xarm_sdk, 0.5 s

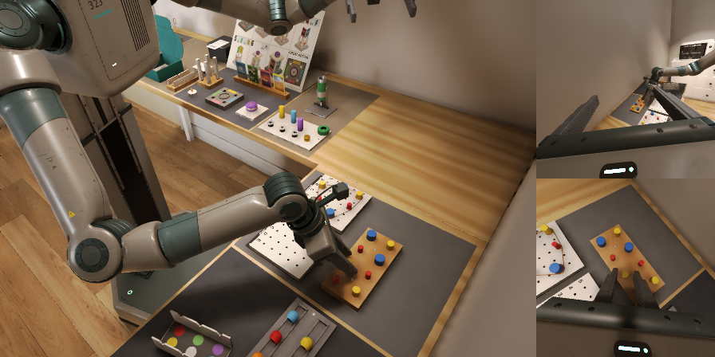R 729 -181 36, 44 24 -86, 47 -88 0, 36. L 677 289 404, 33 -92 -19, -94 -33 -4, 128. Camera 787 -663 719, -32 67 -67, 92 38 -7
right.set_servo_cartesian([729.4, -181.3, 36.4, -180.0, -30.2, 28.1])
right.set_gripper_position(242)
left.set_servo_cartesian([676.8, 288.5, 404.3, -167.6, -78.7, -83.0])
left.set_gripper_position(850)

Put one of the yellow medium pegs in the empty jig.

right.set_servo_cartesian([729.2, -181.3, 36.0, -180.0, -30.3, 28.1])
right.set_gripper_position(3)
left.set_servo_cartesian([676.9, 288.5, 404.2, -167.4, -78.7, -83.3])
